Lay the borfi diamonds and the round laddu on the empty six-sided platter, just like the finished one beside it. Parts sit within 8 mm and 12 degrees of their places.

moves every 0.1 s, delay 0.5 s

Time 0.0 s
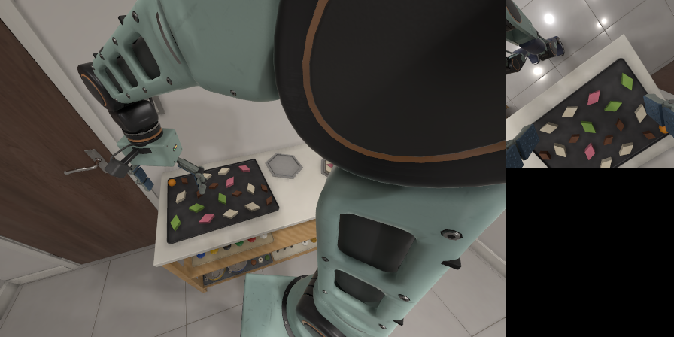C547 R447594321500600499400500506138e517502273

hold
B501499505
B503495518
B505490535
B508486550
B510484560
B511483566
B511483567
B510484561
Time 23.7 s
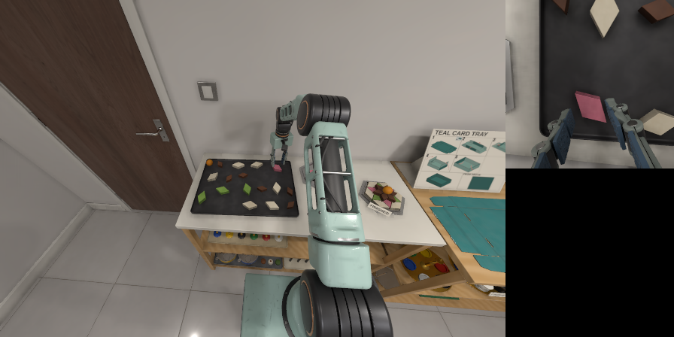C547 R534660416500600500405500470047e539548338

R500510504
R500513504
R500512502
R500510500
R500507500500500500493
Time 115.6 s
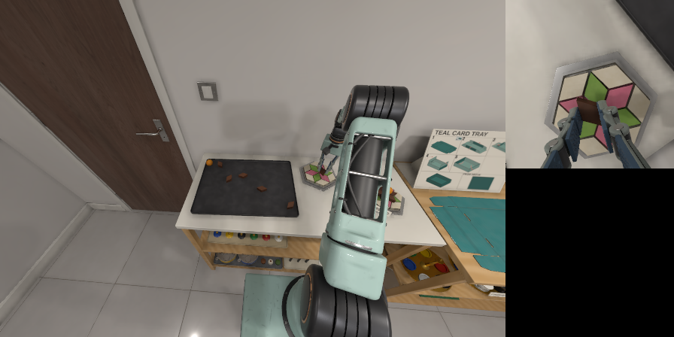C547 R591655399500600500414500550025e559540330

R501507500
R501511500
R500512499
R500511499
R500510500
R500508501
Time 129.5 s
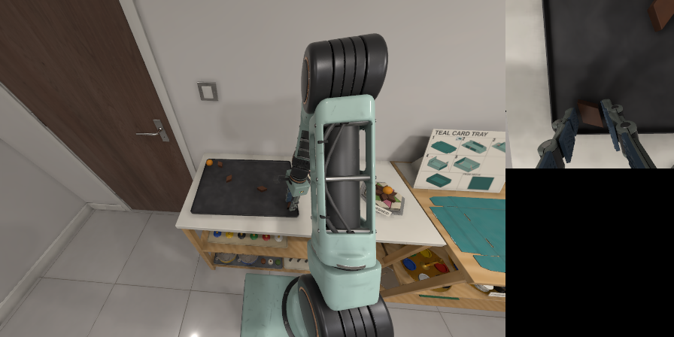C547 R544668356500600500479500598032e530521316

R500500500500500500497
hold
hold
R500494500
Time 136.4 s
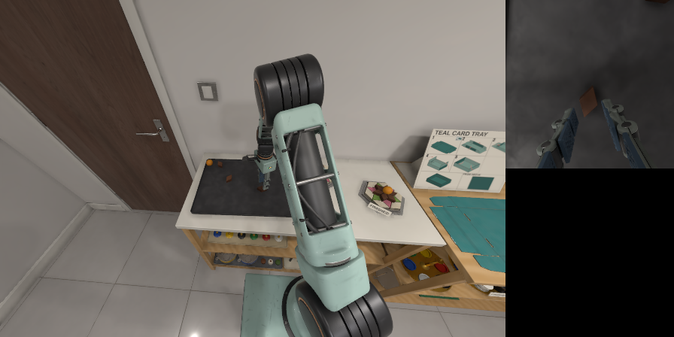C547 R513661380500600500460500592038e514528320

R500502500
hold
hold
R500500500500500500493
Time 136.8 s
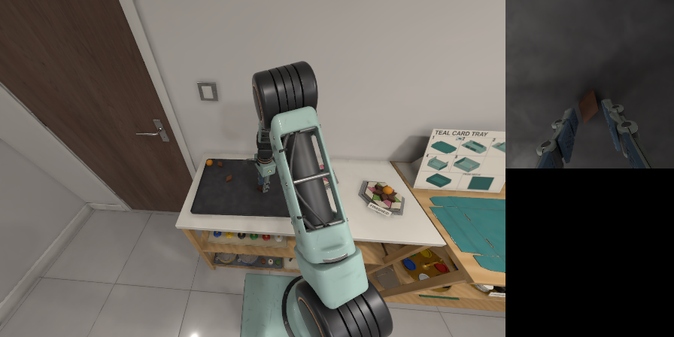C547 R513667380500600500462500592038e513531323

hold
hold
hold
R500500501500500500497
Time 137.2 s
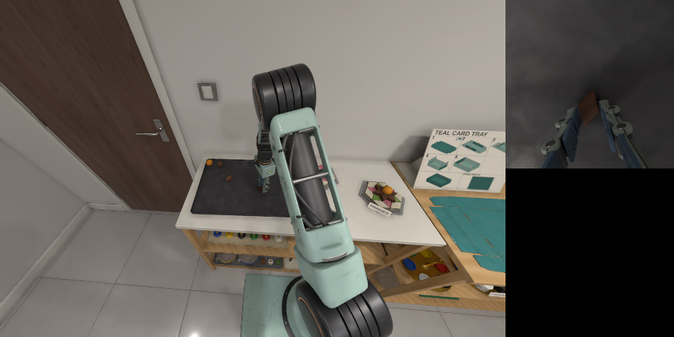C547 R513668380500600500462500592030e513531323

hold
R500500500
hold
hold
R500494500
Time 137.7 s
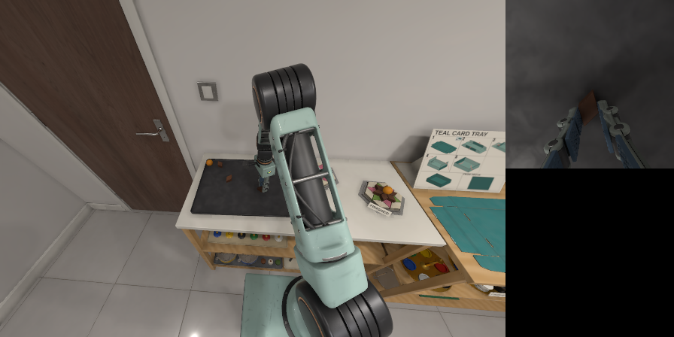C547 R513668380500600500462500592025e513531323

R501487500
R504477501500497500500
R511470504500494500500
R525471509500492500500
R539477514499491500500
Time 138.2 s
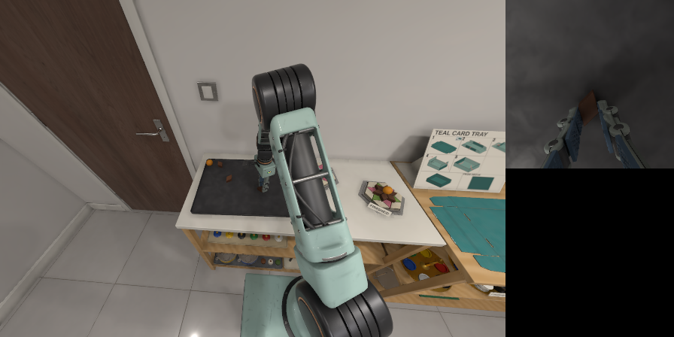C547 R513668380500600500462500592025e513531323

R547486517499491500500
R549494517500491500500
R551499517500491500500
R552500518500491500500
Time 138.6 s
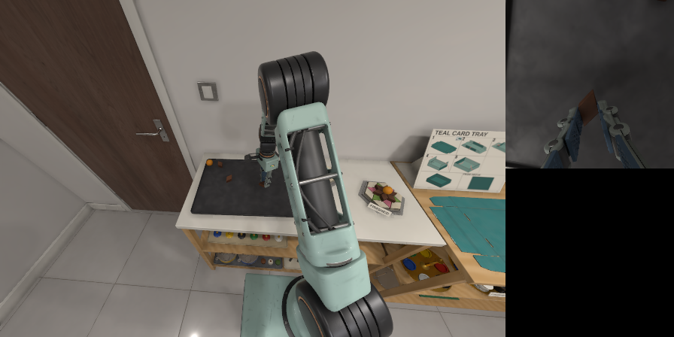C547 R515659381500600500458500591025e515526319

R551500518500491500500
R550500518500491499500
R550500518500491499500
R551501518500491500500
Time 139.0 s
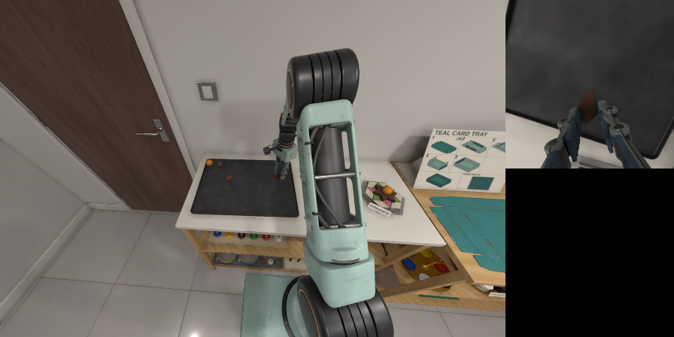C547 R536652389500600500444500583025e526525321

R550501517500491500500
R550500517501491500500
R548501517501491500500
R547502516500491499500
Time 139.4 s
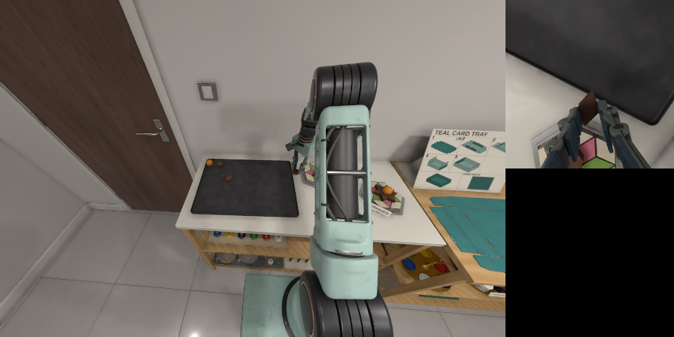C547 R558652397500600499433500575025e538531327

R539504514500491499500
R530505512501492500500
R521507508501493500500
R512508504500494499500
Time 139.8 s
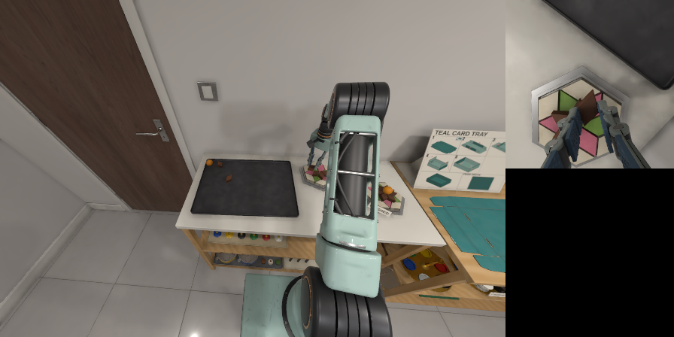C547 R580652404499600500424500565025e551540332

R504505502
hold
R500500500501500500500
hold
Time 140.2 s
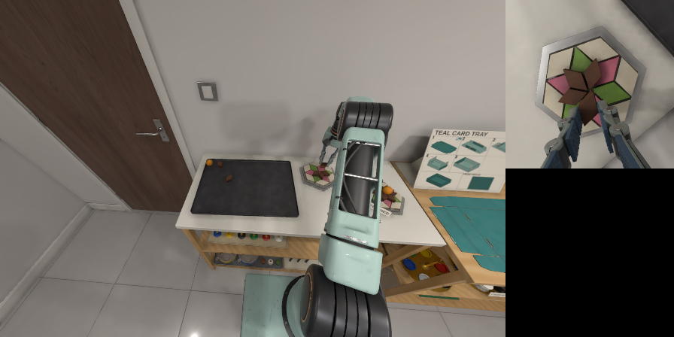C547 R596654410499600500416500554025e562551335

hold
R500503500
R500506501
R500510501
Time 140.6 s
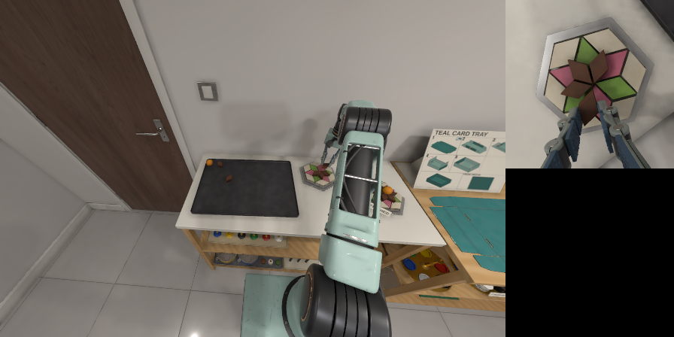C547 R598655411500600499414500551025e564555336

R500512500
R500512500
R500510500
R500507500
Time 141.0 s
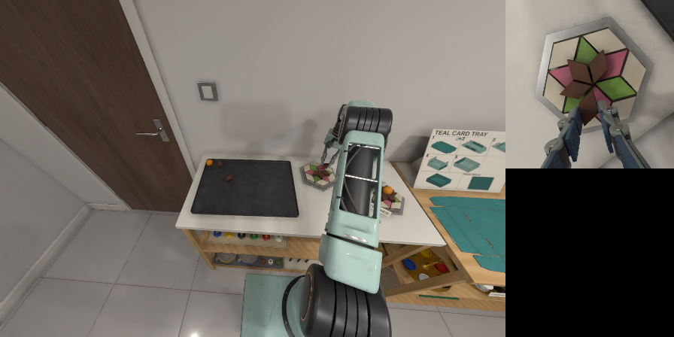C547 R598656411500600500414500551025e564554336

R500505500
hold
hold
hold
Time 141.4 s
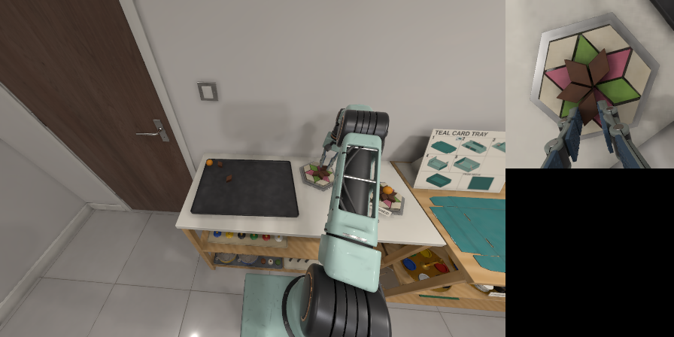C547 R598661411500600500414500551025e564557337

R500500500500500500505
hold
hold
hold
R500497500
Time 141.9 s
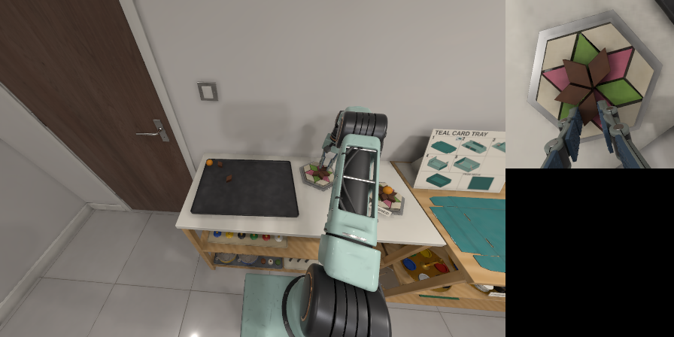C547 R598663411500600500414500551025e565558337

R500491500
R492486499500499500500
R480483498500497500500
R466485497499495500508
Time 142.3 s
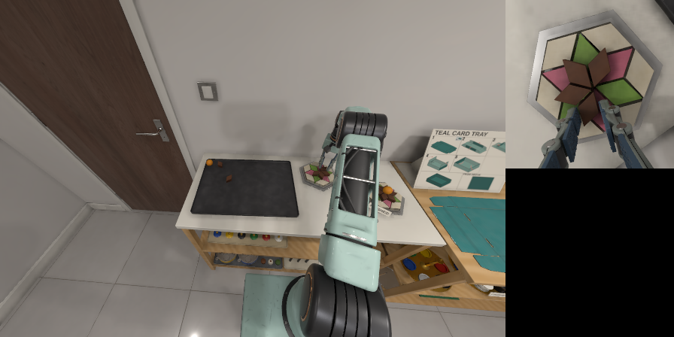C547 R598663411500600500414500551030e565558338

R454490496499494500500
R448495495500494500500
R447498494500494500500
R447499494500494500500
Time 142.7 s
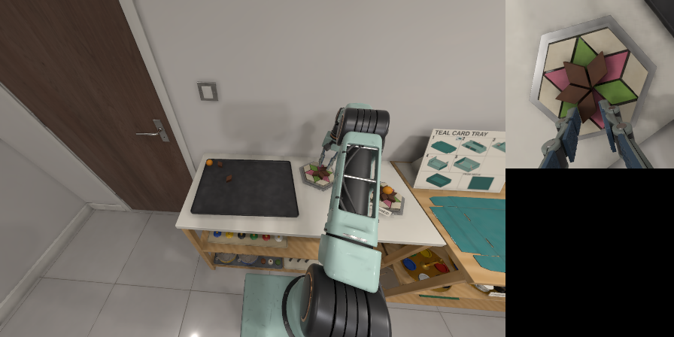C547 R596659411500600500413500550030e564556337

R447500495499494500500
R446500495499495500500
R447500495500495501500
R446500495500494501500
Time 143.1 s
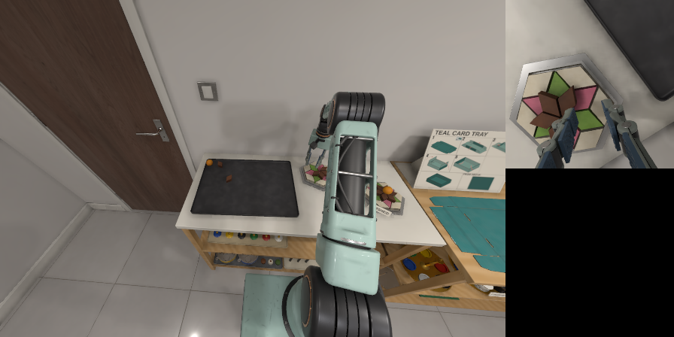C547 R576655409500600500409500542038e554545335

R447500495500494500500
R446500496500494500500
R447500495500494500500
R447500495500494501500
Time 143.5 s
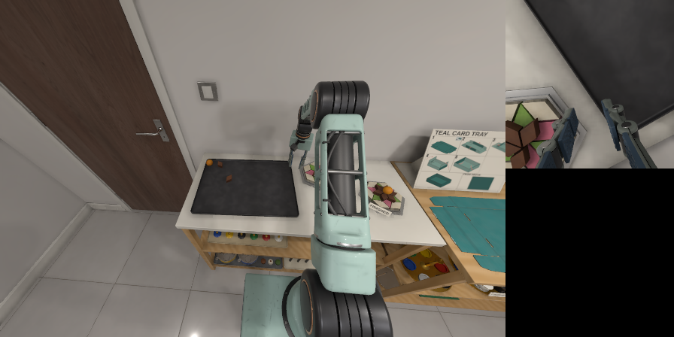C547 R556655407501600500407501535038e543539333

R447500495500495501500
R446500495499495500500
R446500495499494500500
R446500495500494501500
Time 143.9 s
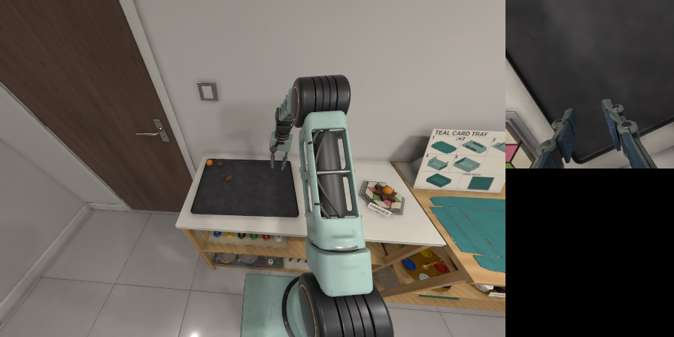C547 R529655404500600500403500526038e532537331

R447500495500494500500
R448501495500494500500
R448503495500494500500
R454506495500495501500
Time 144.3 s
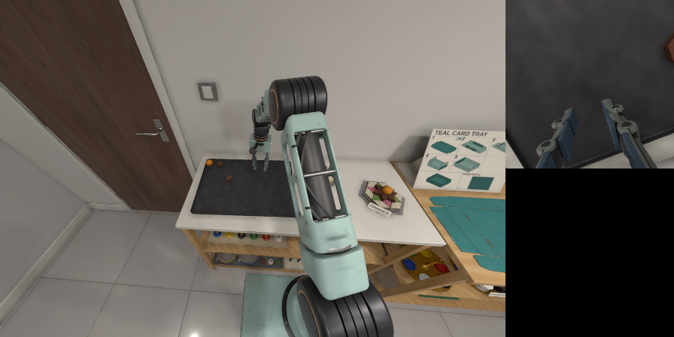C547 R509655402500600500402500519038e521537330

R463509497501495501500
R475511498501495501500
R486511499500495500500
R494508500
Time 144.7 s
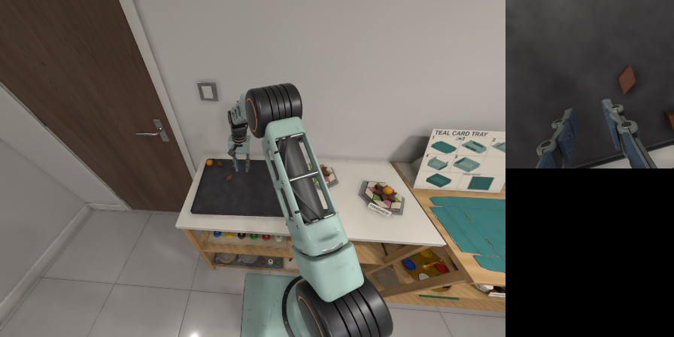C547 R483655400501600499400501509038e510540329

R498504500
hold
R501500500
hold
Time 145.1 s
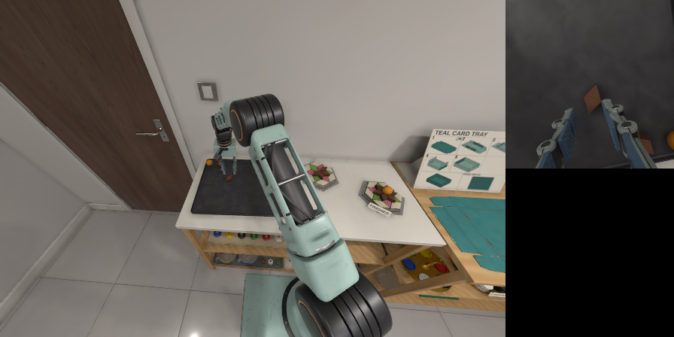C547 R469659398500600500400500501038e502545329

hold
R500505500
R500510500500499500500
R500513500
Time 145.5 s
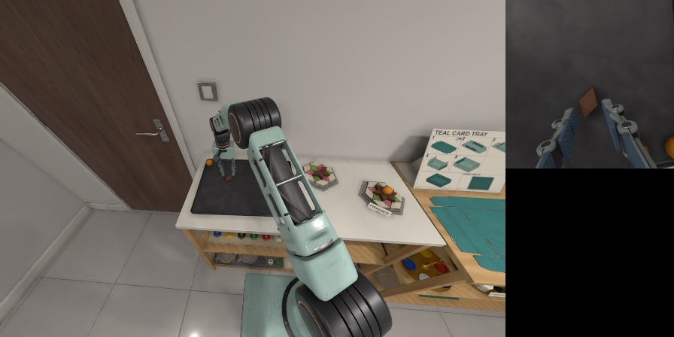C547 R468661398500600500400500500038e501547330

R500513500
R500511499
R500508500500500500492
R500504500
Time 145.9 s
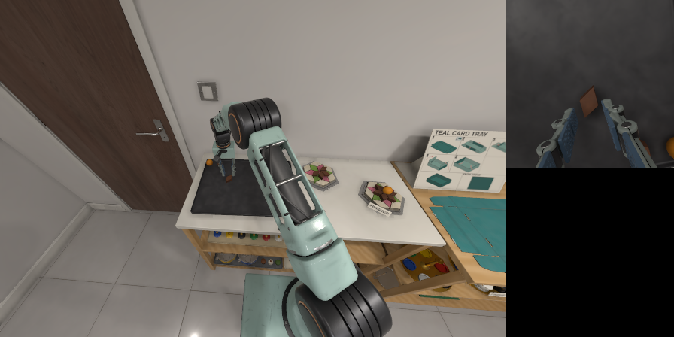C547 R468662398500600500400500499038e501548330

hold
hold
R500500500500500501493
hold
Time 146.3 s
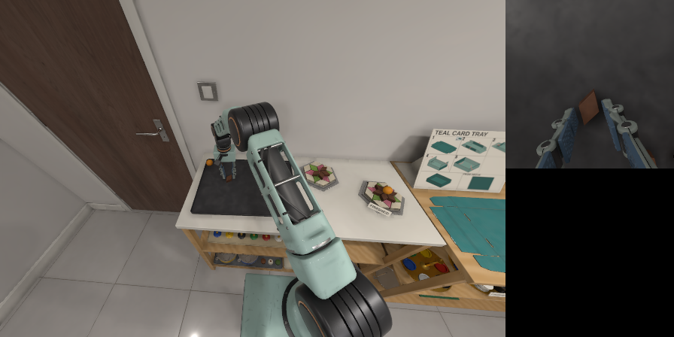C547 R468667398500600500400500499038e501550331

hold
hold
R499500500500500500497
hold
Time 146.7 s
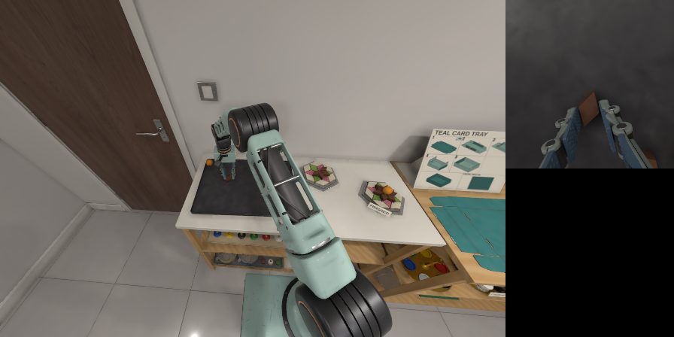C547 R468668398500600500400500499030e500551332

R500500500
hold
hold
R500493500
R501485500
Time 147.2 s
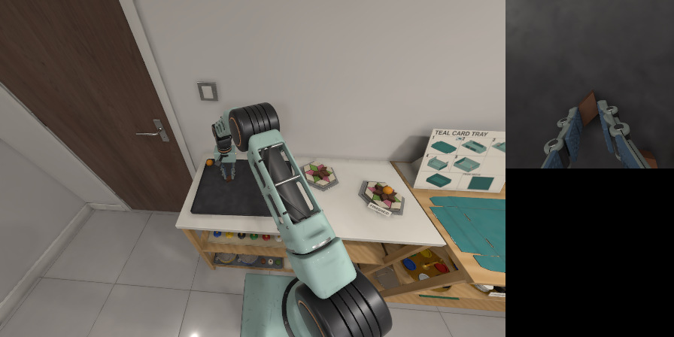C547 R468668398499600500400499499025e501551332

R507474501500498500500
R515469502500496499500
R531470505500495500500
R546478506500494500500
R555488507500494500500
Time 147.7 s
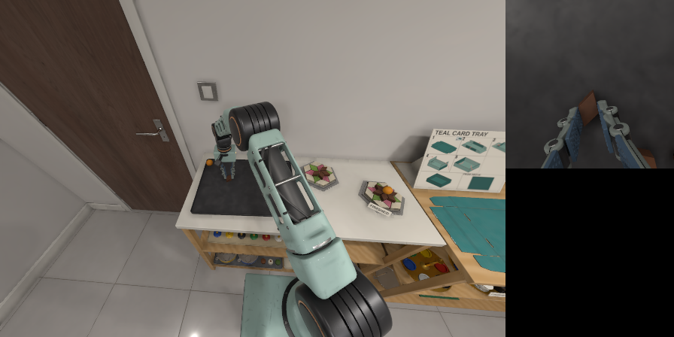C547 R468666398499600500400499499025e501550331

R556495507499494500500
R556499507499495499500
R556500508500495499500
R556500508500494500500
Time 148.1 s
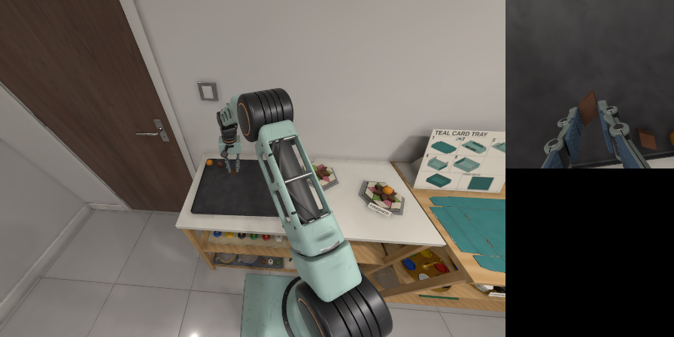C547 R478654400500600500400500493025e506542329

R557500507500494500500
R557500507500494499500
R557500508500494499500
R557500508500494500500
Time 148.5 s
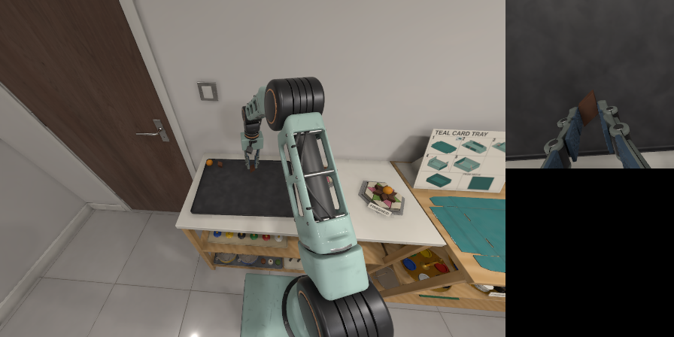C547 R499652402500600500401500485025e519537329

R557500507500494500500
R556500507500495499500
R556500507500495499500
R556500508500494499500
